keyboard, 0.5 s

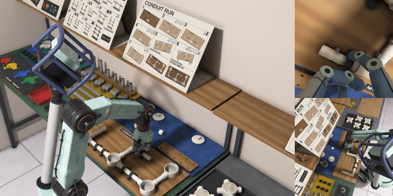R -18 1256 1303, 0 100 -1, -68 1 73, 29, tips 0 27 108, 19 7 150, -19 7 150. Base. Camera 1294, 0 58 81, 100 0 0

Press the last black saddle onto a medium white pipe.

> f12 s1 x15
